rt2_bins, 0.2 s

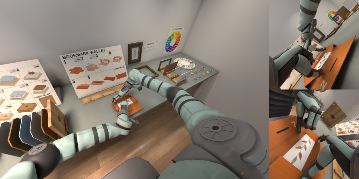R 525 -236 7, -5 2 -100, 0 100 2, 81, tips 13 -31 89, 18 110 90, 4 111 91. L 463 -220 28, 51 -25 -83, -74 37 -57, 1, tips 14 -15 104, 16 -27 66, 5 -30 61. Base. Camera 125 -47 578, 57 -41 -72, -53 -85 6

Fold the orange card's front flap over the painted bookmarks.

0 128 128 128 128 128 128 0 128 128 128 128 128 128 128 128 128 110 123 139 122 119 115 249 128 128 128 128 128 128 128 128 128 128 128 128
